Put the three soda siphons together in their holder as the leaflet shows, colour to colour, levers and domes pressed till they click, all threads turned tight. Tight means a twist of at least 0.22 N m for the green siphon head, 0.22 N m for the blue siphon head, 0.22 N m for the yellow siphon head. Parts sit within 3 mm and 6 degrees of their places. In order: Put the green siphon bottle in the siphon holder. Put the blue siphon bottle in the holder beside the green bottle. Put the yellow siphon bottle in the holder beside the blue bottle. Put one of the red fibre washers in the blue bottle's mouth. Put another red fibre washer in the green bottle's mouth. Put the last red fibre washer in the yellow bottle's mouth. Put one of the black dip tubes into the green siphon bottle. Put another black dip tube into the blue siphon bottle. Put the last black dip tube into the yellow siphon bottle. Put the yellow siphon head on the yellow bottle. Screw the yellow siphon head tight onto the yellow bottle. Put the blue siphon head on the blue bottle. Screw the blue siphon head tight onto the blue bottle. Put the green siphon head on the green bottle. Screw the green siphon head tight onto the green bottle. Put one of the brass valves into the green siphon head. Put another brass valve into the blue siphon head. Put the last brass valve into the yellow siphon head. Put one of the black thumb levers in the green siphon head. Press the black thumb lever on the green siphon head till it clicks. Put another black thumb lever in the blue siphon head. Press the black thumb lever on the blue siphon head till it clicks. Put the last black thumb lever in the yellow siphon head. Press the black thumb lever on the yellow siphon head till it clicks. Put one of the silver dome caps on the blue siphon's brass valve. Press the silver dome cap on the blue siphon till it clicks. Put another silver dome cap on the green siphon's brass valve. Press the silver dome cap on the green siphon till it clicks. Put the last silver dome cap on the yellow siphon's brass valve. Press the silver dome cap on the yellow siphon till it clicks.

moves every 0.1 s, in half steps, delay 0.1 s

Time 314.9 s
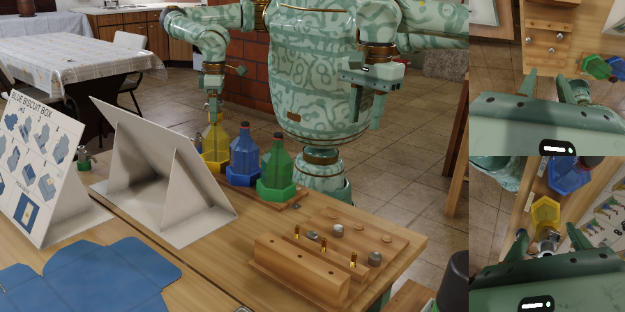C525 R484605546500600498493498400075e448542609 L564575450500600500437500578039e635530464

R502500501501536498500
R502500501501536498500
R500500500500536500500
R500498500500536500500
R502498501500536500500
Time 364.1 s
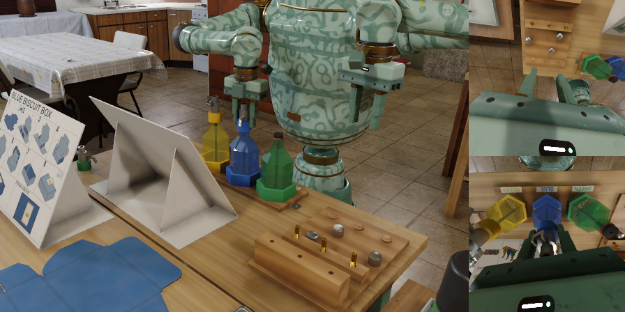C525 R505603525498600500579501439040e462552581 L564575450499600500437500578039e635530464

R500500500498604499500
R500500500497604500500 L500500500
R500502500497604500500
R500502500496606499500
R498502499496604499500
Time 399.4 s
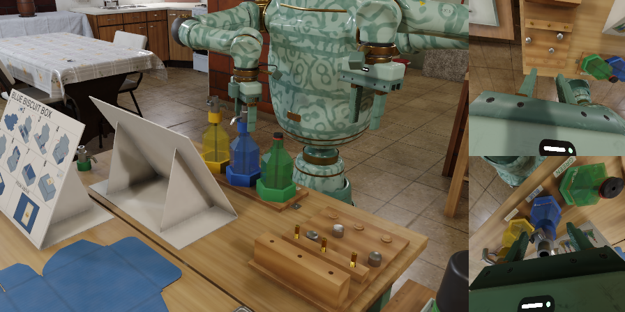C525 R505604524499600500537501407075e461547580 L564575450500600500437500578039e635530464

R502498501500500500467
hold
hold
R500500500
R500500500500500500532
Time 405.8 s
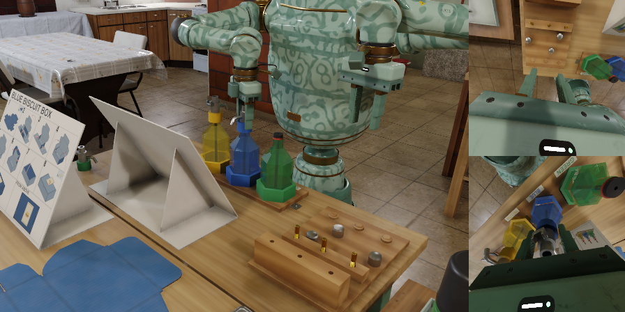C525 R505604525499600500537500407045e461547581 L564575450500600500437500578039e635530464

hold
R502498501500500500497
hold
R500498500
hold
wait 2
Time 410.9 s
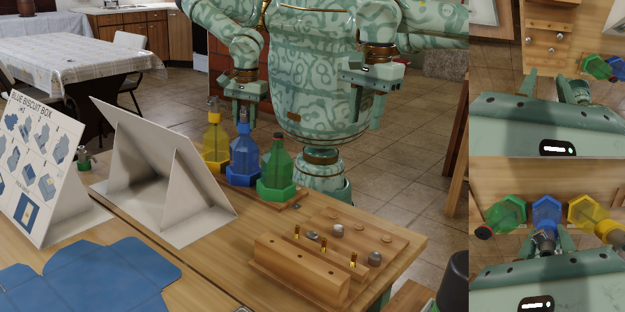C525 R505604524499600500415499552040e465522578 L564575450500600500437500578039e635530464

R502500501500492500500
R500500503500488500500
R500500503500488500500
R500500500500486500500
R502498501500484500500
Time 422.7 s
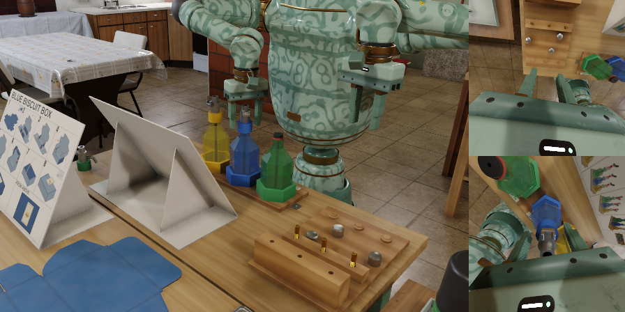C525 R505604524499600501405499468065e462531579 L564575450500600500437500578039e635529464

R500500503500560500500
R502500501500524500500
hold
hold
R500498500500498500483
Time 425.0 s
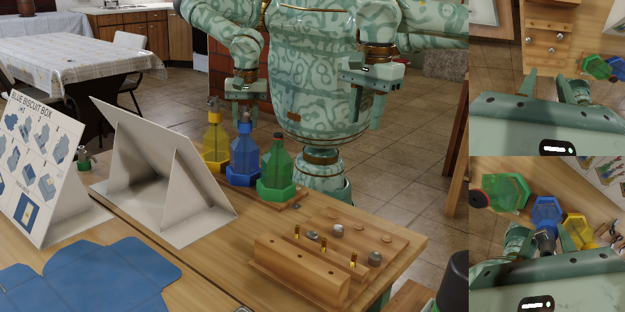C525 R505604525499600501400499503041e464526578 L564575450500600500437500578039e635530464

hold
R502498501498496499490
R502498501498492499500
R502498501500490500500
R500498500500488500500
R500498500500486500500
R500498500500486500500
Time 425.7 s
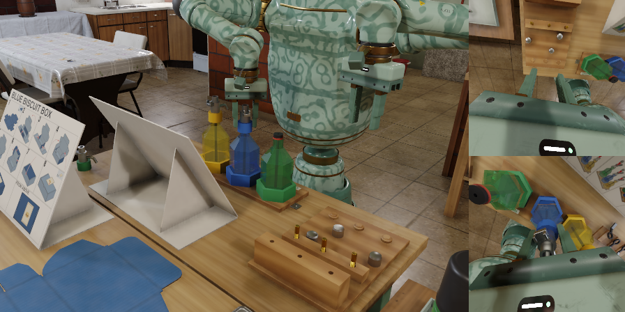C525 R505604525499600500400499496041e463527579 L564575450500600500437500578039e635530464

R502498501500486500500
R502498501500478500500
R500498500500448500500
R500498500500418500500
R500498500500404500500
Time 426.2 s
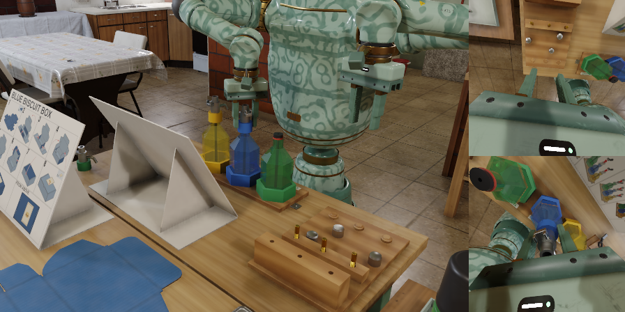C525 R505604525499600501404500471041e463529579 L564575450500600500437500578039e635530464

R500498500500400500500
R500498500500400500500e494540505
R500498500500400500500
R502498501500400500500
R502498501500400500500
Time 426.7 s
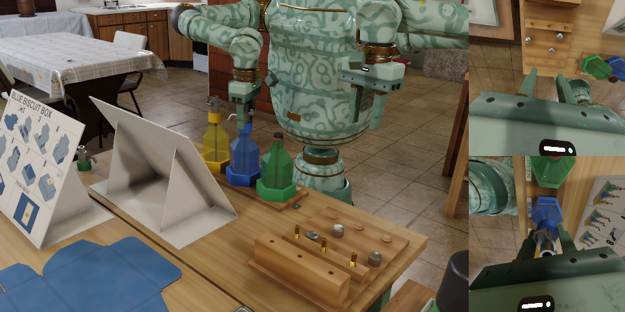C525 R505604525499600501465501406041e461539580 L564575450499600500437500578039e635529464

R502498501500400500500
R499498502500400500500
R499496502500400500500
R500496500500400500500e503538502
R500498500500400500500
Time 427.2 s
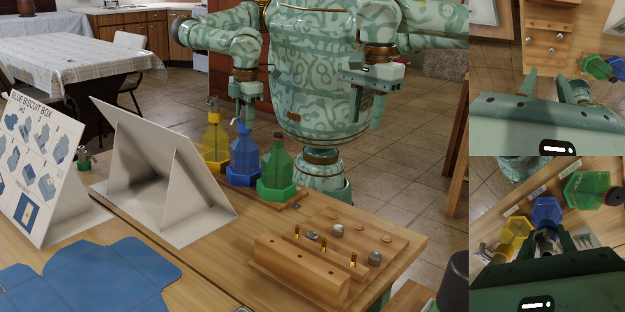C525 R505604525499600501555501416041e461548581 L564575450500600500437500578039e635529464

R502498501500406500500
R500498503500442500500
R500498500500480500500
hold
hold
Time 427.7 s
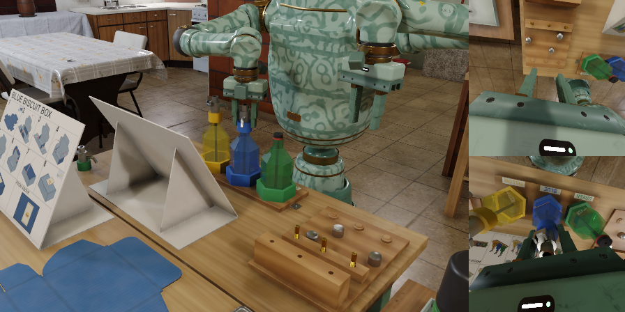C525 R505604525499600500594501465041e462554581 L564575450499600500437500578039e635529464

R500498503499500502510
R500498503499500502504
R500498500500500500526
R503500500
hold
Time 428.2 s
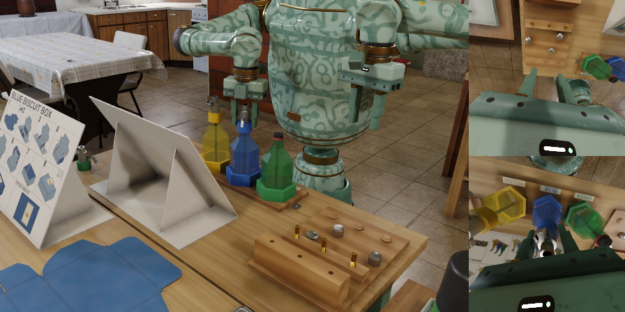C525 R505603525499600500594501465053e462554581 L564575450500600500437500578039e635529464

R504500501
R504498501
hold
hold
hold
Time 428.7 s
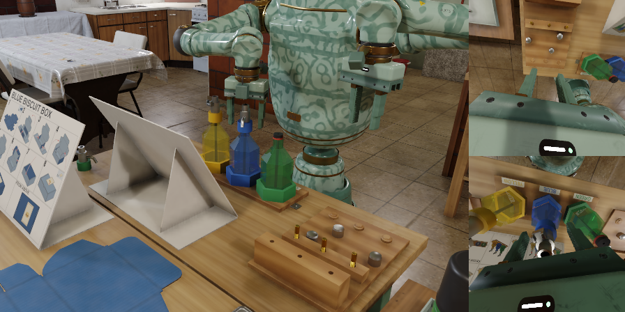C525 R506603524499600500594501465075e462554581 L564575450500600500437500578039e635529464

hold
hold
R502500501500500500468
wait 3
R500498500500500500532
hold
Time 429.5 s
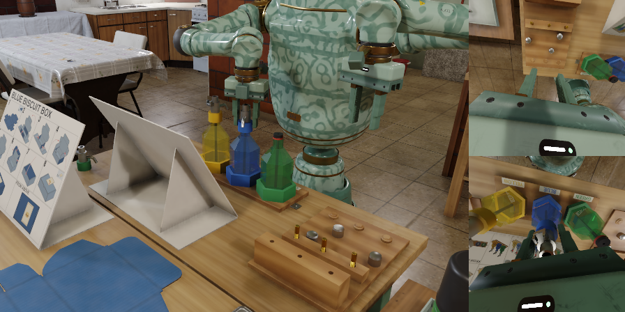C525 R506604525499600501594501465043e462554581 L564575450500600500437500578039e635529464

hold
hold
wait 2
R499500502
R498500503500500500481
R498500503
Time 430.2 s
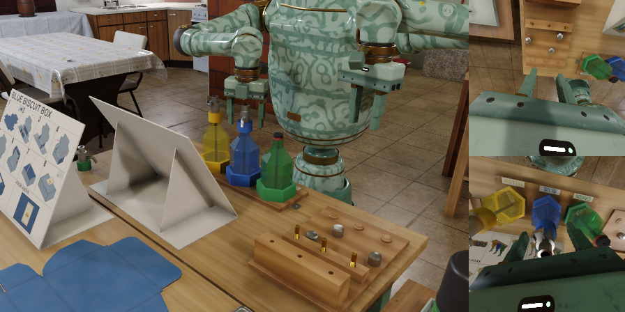C525 R505604525499600501594501465075e462554581 L564575450500600500437500578039e635529464

R496498502
hold
hold
R502500501500500500492
hold
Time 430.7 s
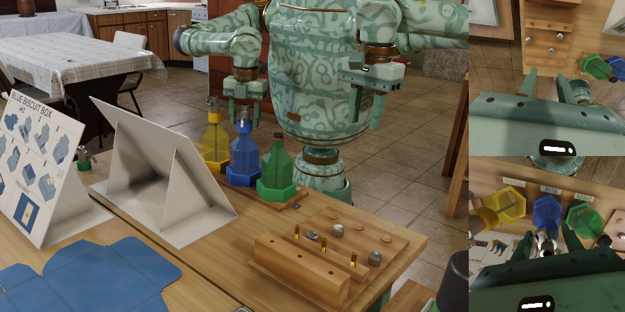C525 R505603525499600501594501465048e462554581 L564575450500600500437500578039e635529464

hold
hold
R500500500500500500497
R500500500500500500496
hold
R500498503500500500497
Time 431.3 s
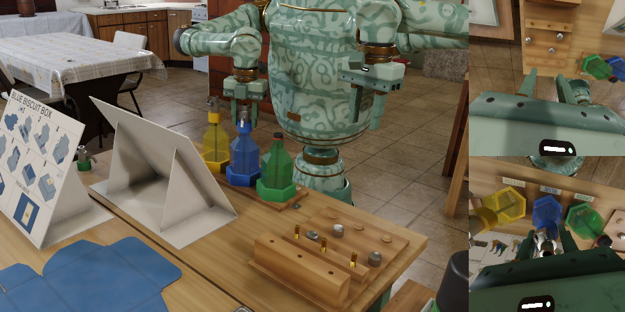C525 R505604525499600501594501465044e462554581 L564575450500600500437500578039e635529464

hold
R499498502500500500497
hold
hold
R500500500499500502496
R500500500499500502509
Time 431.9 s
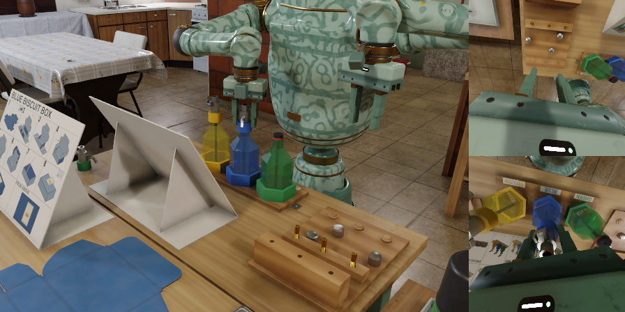C525 R505603525499600501594501465041e462554581 L564575450500600500437500578039e635529464

hold
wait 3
R499500502500504500490
R500500500500508500500
R500500500500510500500
R500500500500518500500
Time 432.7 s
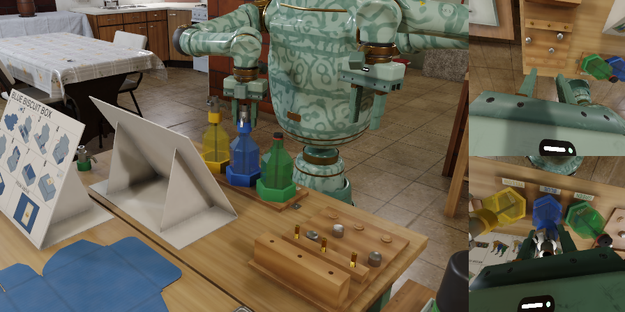C525 R505604525499600500593501463041e462554581 L564575450499600500437500578039e635529464

R499500502500548500500
R499500502500580500500
R499500502500596500500e497472498
R502500501500600500500
R502500501500600500500
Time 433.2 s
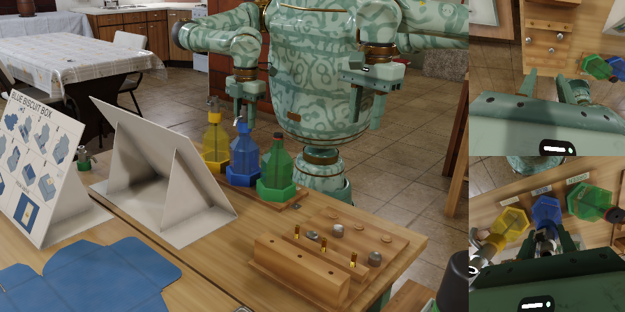C525 R505604525499600500568501427041e461549581 L564575450499600500437500578039e635530464

R499500502500598500500
R499500502500598500500
R500500503500600500500
R500500503500598500500e504472495
R500500503501600498500
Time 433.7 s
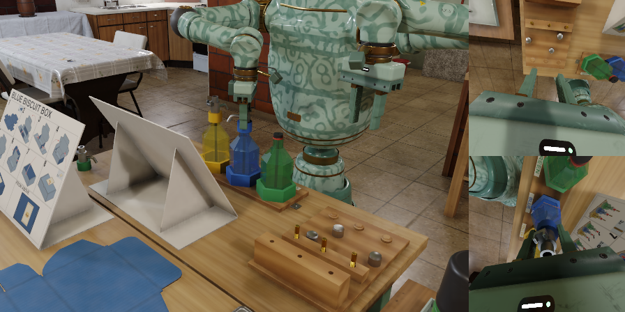C525 R505604525499600500473500404041e461539580 L564575450499600500437500578039e635530464

R502500501501600498500
R502500501500600500500
R500500503500598500500
R500502503500594500500
R502500501500558500500
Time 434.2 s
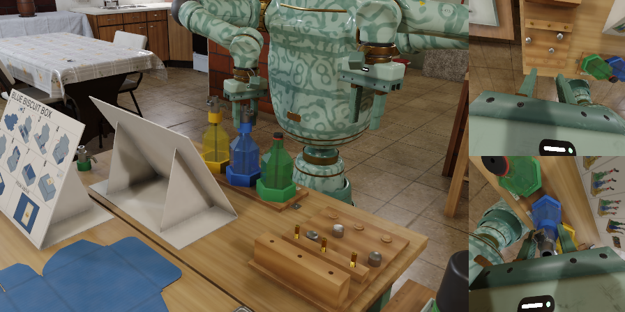C525 R505604525499600500407499464040e462530579 L564575450500600500437500578039e635530464

R502500501502520501500
hold
R500500503500500500500
hold
hold
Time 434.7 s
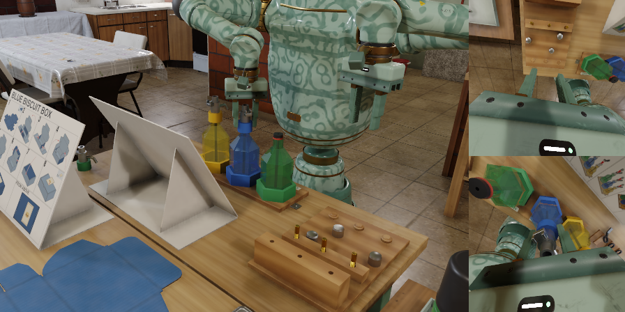C525 R505604525499600500401499490040e463528579 L564575450500600500437500578039e635530464

R502502501500516500500
R502502501500530500500
R502502501500530500500
R500502503500522500500
R500502503500520500500
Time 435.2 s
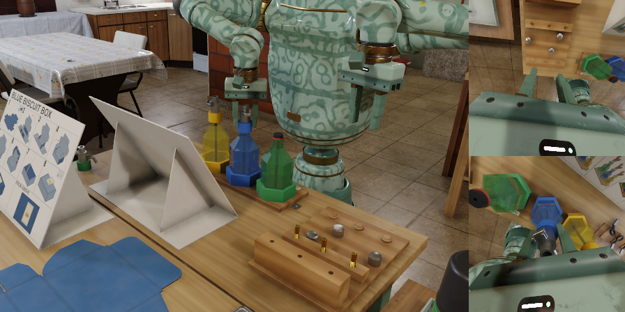C525 R505604525499600500400499505040e464526579 L564575450499600500437500578039e635530464

R502502501500520500500
R502502501502520501500
R502502501500520500500
R500500500500496500500
hold
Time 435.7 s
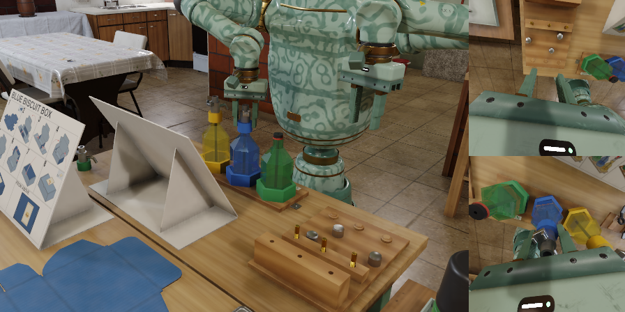C525 R505604525499600500403499522040e464524578 L564575450500600500437500578039e635530464

hold
hold
hold
R499498502499496502500
R499498502499492502500
R500498500500488500500
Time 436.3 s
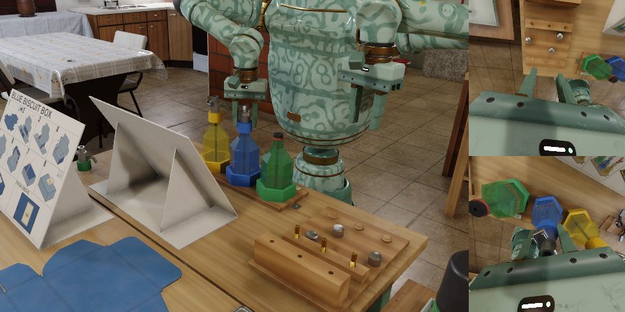C525 R505604525499600500401499516040e464525579 L564575450499600500437500578039e635530464

R500498500500488500500
R502498501499486502500
R502498501499484502500
R499498502500484500500
R499498502500482500500
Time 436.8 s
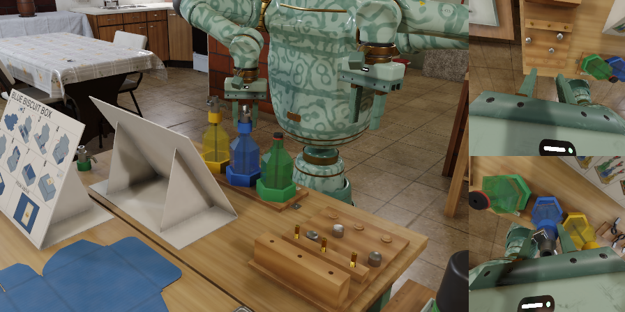C525 R505604525499600500400499504040e464526579 L564575450500600500437500578039e635530464

R502498501499480502500
R502498501499474502500
R500498500500446500500
R500498500500416500500
R499498502500402500500
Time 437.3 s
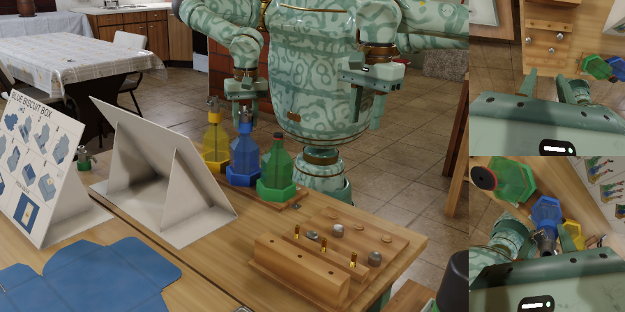C525 R505604525499600500405500469040e463529579 L564575450500600500437500578039e635530464

R499498502499400502500
R500498500499398502500
R500498500499400502500
R500498500499400502500
R500496500499398502500
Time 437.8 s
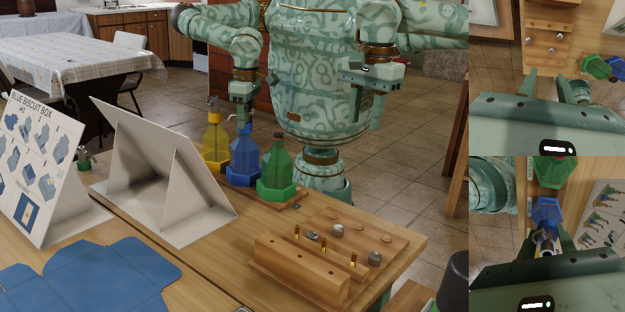C525 R505604525499600500469500405040e461538580 L564575450499600500437500578039e635530464

R500496500500398500500e499540504
R499496502500398500500
R499498502500400500500
R500498500499400502500
R500496500499400502500
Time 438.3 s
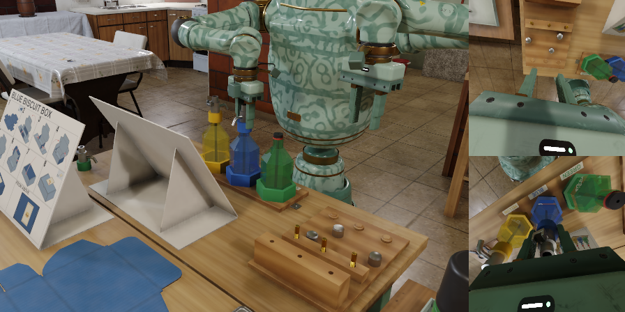C525 R505604525500600500559501419040e461548581 L564575450499600500437500578039e635529464

R500496500499406502500
R499496502499442502500
R499498502499478502500
hold
R500498500
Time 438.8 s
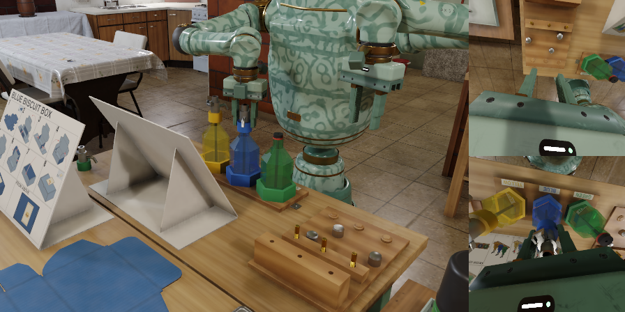C525 R505604525500600500593500462040e461553582 L564575450499600500437500578039e635529464

R500498500502500501510
R500496500502500501504
hold
hold
R500500503500500500531
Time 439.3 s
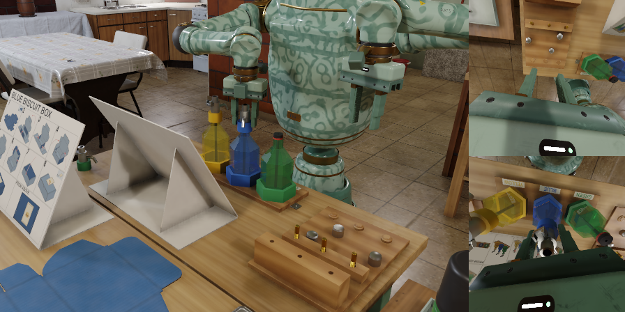C525 R505603525499600501593501462044e462552581 L564575450500600500437500578039e635529464

R499500502
R497500500
R496500502
hold
hold
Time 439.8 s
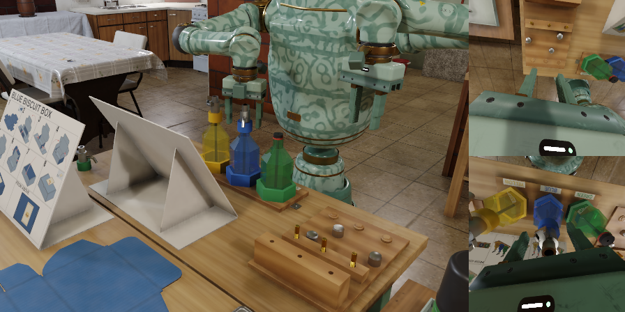C525 R504603525499600501593501462075e461553582 L564575450500600500437500578039e635529464

hold
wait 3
R499498502499500502468
hold
hold
R500500500
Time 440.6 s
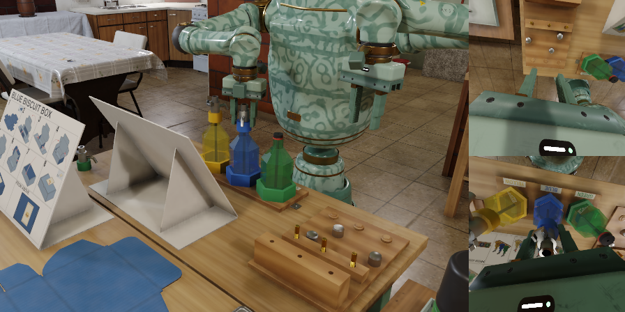C525 R504603525499600500593501462043e461552582 L564575450499600500437500578039e635529464

R500500500500500500532
hold
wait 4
R502500501
R504500501500500500481
R506498499
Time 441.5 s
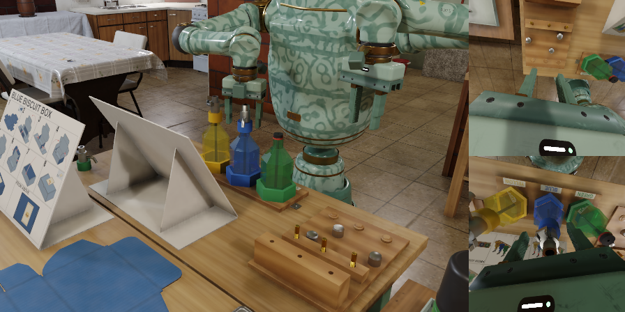C525 R504603525499600500593501462075e461552582 L564575450500600500437500578039e635529464

hold
hold
R502500501500500500492
hold
hold
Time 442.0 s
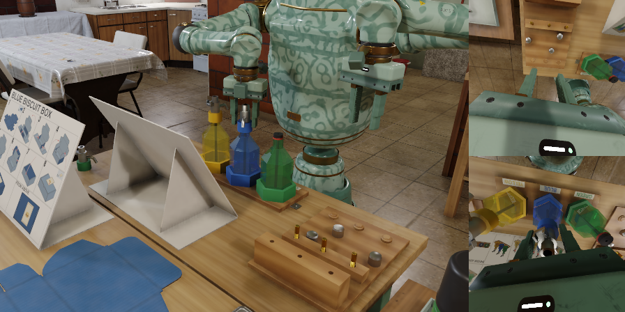C525 R505603525499600500593501462048e462552581 L564575450500600500437500578039e635529464

hold
R500500500500500500497
hold
R500498500498500499497
hold
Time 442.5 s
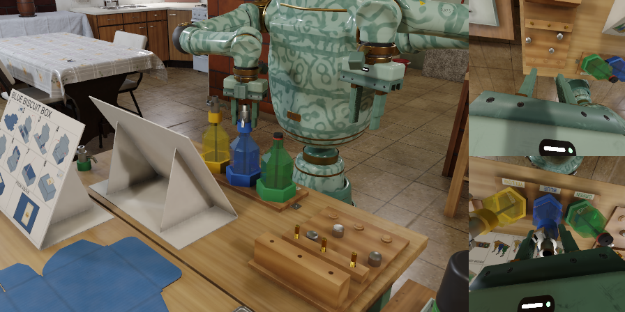C525 R505603524499600500593501462042e462552581 L564575450500600500437500578039e635529464

R500500503500500500497
hold
hold
R499500502
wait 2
R499500502500504500490
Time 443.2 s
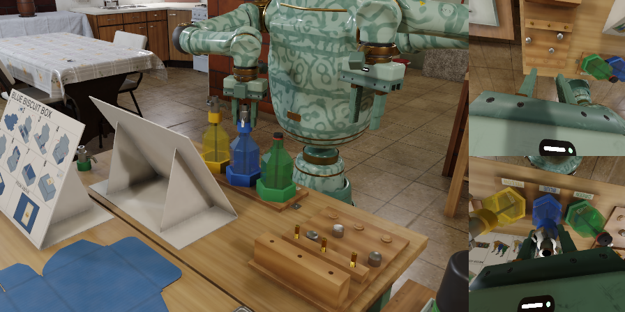C525 R505603524499600500593501462041e462553581 L564575450500600500437500578039e635529464

R499500502500508500490e501504498
R500500500500510500490
R502500501500518500500
R502500501500548500500
R500500503500580500500
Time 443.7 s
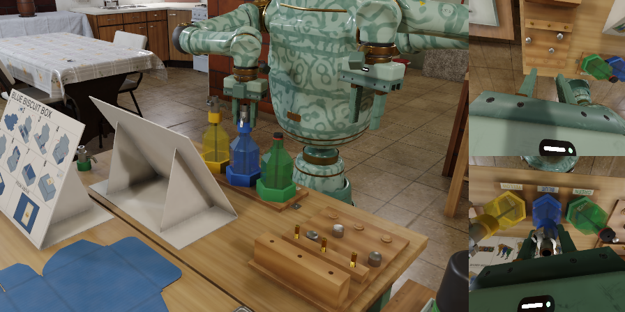C525 R505603524499600500587501450040e462552581 L564575450499600500437500578039e635530464

R500500503500596500500
R502500501500600500500
R502500501501598498500e500474497
R502500501498598499500
R502500501498598499500
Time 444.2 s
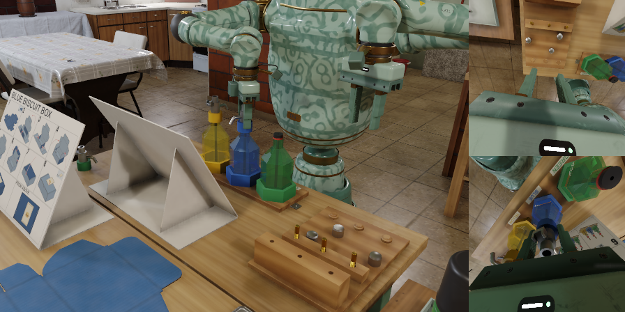C525 R505603525499600500525501403040e461544581 L564575450500600500437500578039e635530464

R502500501498598499500
R502502501498598499500
R502502501498600499500
R502502501500598500500
R503502500500598500500
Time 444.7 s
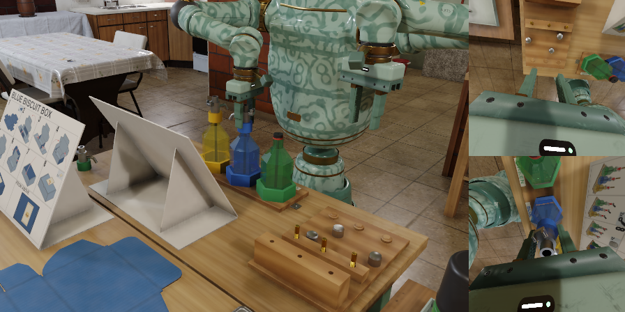C525 R505603525499600500431500428040e461535580 L564575450500600500437500578039e635529464

R500502500500598500500
R500502500500592500500
R500502500500556500500
hold
hold
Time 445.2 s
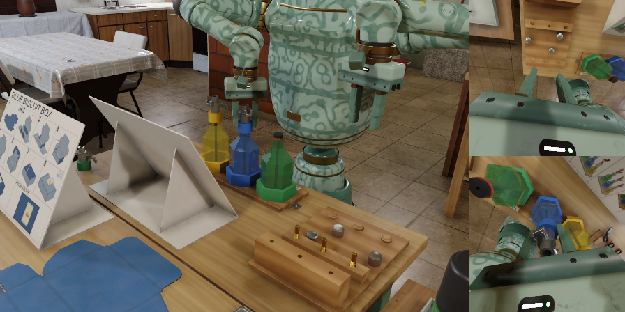C525 R505603525499600500400499491040e463526579 L564575450500600500437500578039e635529464

R500502500500500500500
hold
hold
R500502500500512500500e501502498
R500502500500526500500
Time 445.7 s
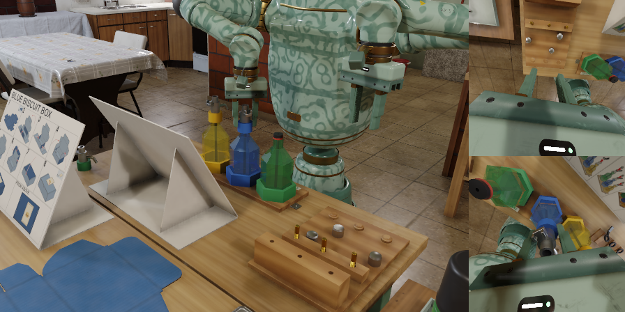C525 R505603525499600500400499493040e463526579 L564575450499600500437500578039e635530464

R500502500500526500500
R500502500500522500500
R500502500500520500500
R500502500500518500500
R500502500500518500500
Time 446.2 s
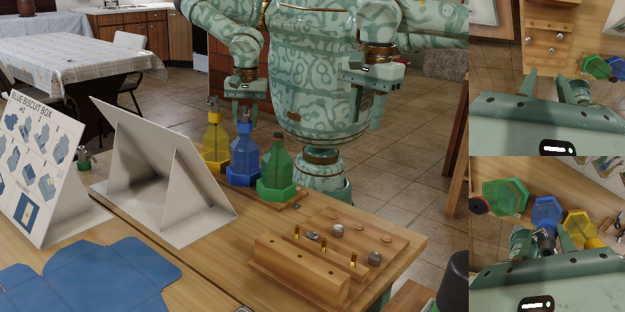C525 R505603525499600500401499514040e464524579 L564575450500600500437500578039e635529464

R500502500500520500500
R500502500500520500500
R500502500500518500500
R500502500500518500500
R500502500500518500500
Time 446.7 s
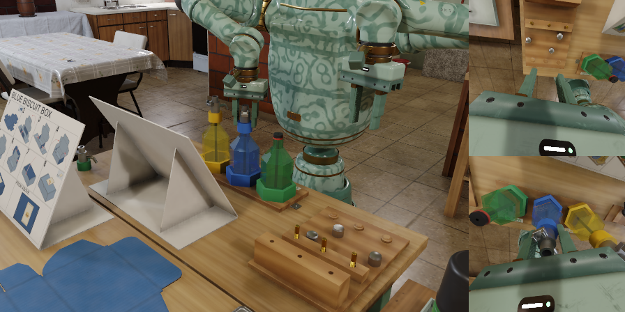C525 R505603525499600500406499533040e465522578 L564575450499600500437500578039e635529464

R500502500500518500500
R500502500500518500500
R500502500500518500500
R500502500500520500500
R500502500500520500500
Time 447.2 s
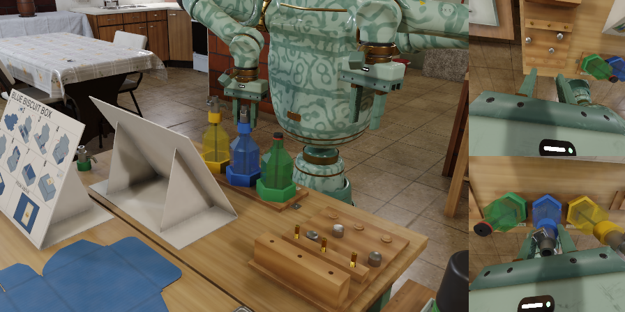C525 R505603525499600500413499550040e466520578 L564575450499600500437500578039e635529464

R500502500500520500500
R500500500500500500500
hold
hold
hold
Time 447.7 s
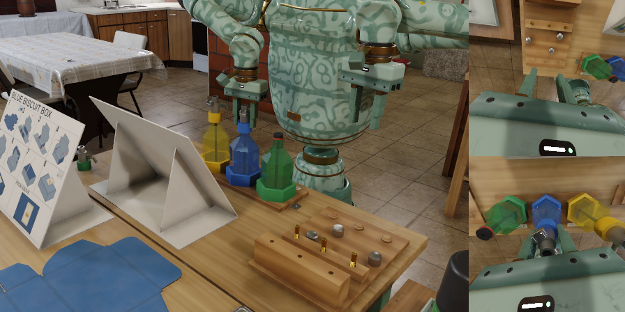C525 R505603525499600500416499554040e466520578 L564575450500600500437500578039e635529464

hold
R500500500500498500510
R500500500500498500505
R502500501500498500506
hold
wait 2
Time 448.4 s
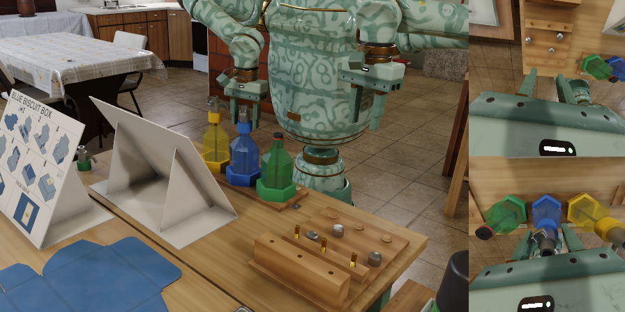C525 R505603525499600501416499554056e466520578 L564575450500600500437500578039e635529464

hold
R500498500500472500500
R500498500500432500500
R499500502500408500500
R499500502500404500500
R500498500500404500500
